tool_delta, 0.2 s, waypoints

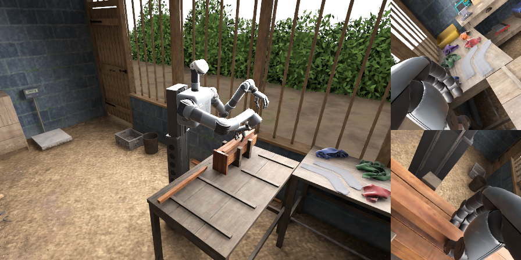R 348 837 1533, 1 100 0, -78 1 63, 19, tips 17 30 123, 25 65 124, 6 65 124, -14 65 121. L 554 647 1762, 15 98 -12, -77 19 60, 32, tips 17 -23 123, 26 -71 125, 6 -71 124, -15 -72 121. Base. Camera 1815, 0 44 90, 100 0 0

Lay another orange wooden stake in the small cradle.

R501504503485500500504t500497501i500503500m500502500r500502500 L501500500500500500501t501501500i500500500m500500501r500500500 B500500500
